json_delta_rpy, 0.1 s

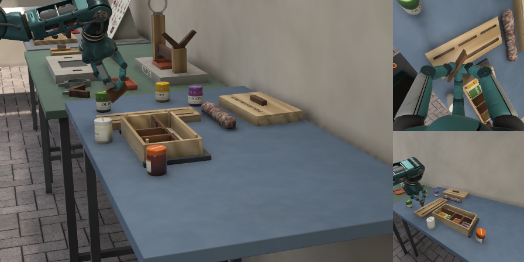R 344 20 114, 41 3 -91, 39 -91 15, 0, tips 0 -13 152, 5 3 150, -5 3 151. Base. Camera -299 -1626 491, 46 84 -28, 88 -48 -2

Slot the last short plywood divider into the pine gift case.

{"arm": {"position": {"x": 0.1, "y": -4.0, "z": 0.0}, "rotation": {"roll": -2.1, "pitch": -0.9, "yaw": 3.3}, "grip": 0.24}}
